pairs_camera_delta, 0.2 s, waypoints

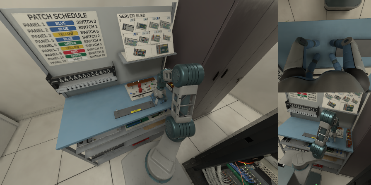R 170 80 855, 0 71 70, -91 -29 30, 50, tips 0 -34 158, 35 0 158, 0 35 158, -35 0 158. Base. Camera 675, 0 -71 -70

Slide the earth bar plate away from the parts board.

position x=-15 y=+4 z=-4 rotation rx=+0.0 ry=-0.1 rz=+0.0 grip=-1 thumb thumb_x=+0 thumb_y=+0 thumb_z=+0 index index_x=+0 index_y=+0 index_z=+0 middle middle_x=+0 middle_y=+0 middle_z=+0 ring ring_x=+0 ring_y=+0 ring_z=+0 | base forward=+0 left=+0 turn_left=+0.0
